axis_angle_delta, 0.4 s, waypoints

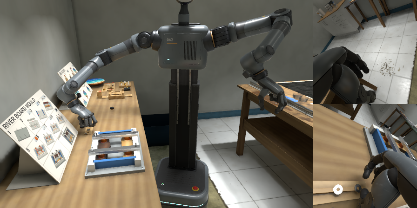R 431 -479 32, 0 1 -100, 22 98 0, 11, tips 17 27 107, 26 65 109, 6 44 75, -13 40 67. L 461 418 216, 1 0 -100, -36 -93 0, 39, tips 17 -19 124, 26 -75 125, 6 -74 125, -13 -40 66. Base. Camera 1429 137 590, -91 -20 -36, -21 98 -2

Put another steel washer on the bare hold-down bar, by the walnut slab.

right position: 0.0 -0.1 -2.3; rotation: -0.81 -0.58 -0.09 0.1; gripper: 1.0; thumb: 0.0 -0.1 0.0; index: 0.0 0.0 0.0; middle: 0.0 0.0 -0.1; ring: 0.0 0.0 -0.1
left position: 0.0 0.0 0.0; gripper: 3.9; thumb: 0.0 0.1 0.0; index: 0.0 -0.1 0.0; middle: 0.0 0.0 0.0; ring: 0.0 0.0 0.0
base: 0.0 0.0 0.0
